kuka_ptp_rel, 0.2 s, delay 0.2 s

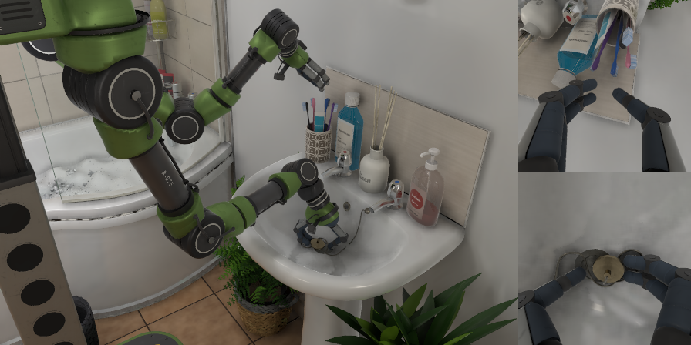R joints -12 13 81 145 79 71, 578 -176 728, 0 4 -100, -56 83 4, 47, tips 0 -33 129, 12 32 131, -12 32 131. L joints -21 41 96 -40 -104 -80, 733 42 1110, 62 -24 -75, 15 97 -18, 22, tips 0 20 146, 12 -19 146, -12 -19 147. Torso joints 583. Camera -103 -941 1582, 46 72 -52, 84 -55 -2

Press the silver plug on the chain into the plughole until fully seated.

R: PTP_REL {A1 -0.02, A2 -0.07, A3 0.16, A4 -0.01, A5 0.06, A6 -0.02}
R: GRIP(48.4)
L: PTP_REL {A1 -0.02, A2 -0.04, A3 0.16, A4 -0.04, A5 -0.08, A6 -0.06}
L: GRIP(22.5)
